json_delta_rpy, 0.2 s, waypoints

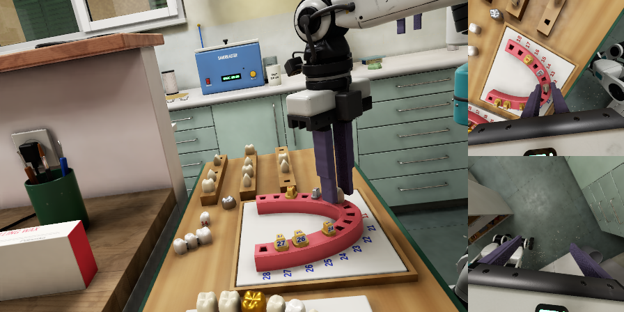R 407 -374 262, 0 0 -100, 0 -100 0, 128. L 172 514 72, 0 0 -100, -18 -98 0, 25. Base. Camera -113 957 322, 72 -62 -31, -68 -72 -16

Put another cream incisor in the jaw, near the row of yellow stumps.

{"right": {"position": {"x": -0.1, "y": -0.1, "z": -0.4}}, "left": {"position": {"x": 6.3, "y": -0.3, "z": 24.5}, "rotation": {"roll": 0.0, "pitch": 0.0, "yaw": -1.0}}}
